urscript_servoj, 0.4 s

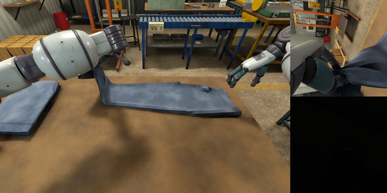R joints 85 44 -25 56 85 -108 -86, 790 -503 150, -1 0 -100, -1 100 0, 90, tips 21 3 153, 30 113 155, 6 113 155. L joints 105 36 -77 95 22 -104 30, 854 263 229, -1 74 -67, -100 -1 1, 1, tips 27 -58 150, 30 -85 153, 5 -74 156. Torso joints 432. Base. Head 0 43. Camera 221 0 591, 73 0 -68, 0 -100 0
servoj([1.4916, 0.7666, -0.4449, 0.9746, 1.4915, -1.8918, -1.5051]) # right
rq_move(62) # right
set_thumb([0.021, 0.003, 0.153]) # right
set_index([0.030, 0.113, 0.155]) # right
set_middle([0.006, 0.113, 0.155]) # right
servoj([1.8403, 0.6239, -1.3501, 1.6544, 0.3921, -1.8170, 0.5179]) # left
rq_move(254) # left
set_thumb([0.027, -0.058, 0.150]) # left
set_index([0.030, -0.085, 0.153]) # left
set_middle([0.005, -0.074, 0.156]) # left
set_torso([0.432])
set_base([0.000, 0.000, 0.0000])
set_head([-0.0008, 0.7496])

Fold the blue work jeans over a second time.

servoj([1.4912, 0.7672, -0.4441, 0.9766, 1.4923, -1.8917, -1.5042]) # right
rq_move(63) # right
set_index([0.030, 0.113, 0.154]) # right
servoj([1.8789, 0.5053, -1.4314, 1.6064, 0.3221, -1.9277, 0.4957]) # left
rq_move(255) # left
set_thumb([0.026, -0.083, 0.137]) # left
set_index([0.029, -0.069, 0.148]) # left
set_middle([0.007, -0.056, 0.148]) # left
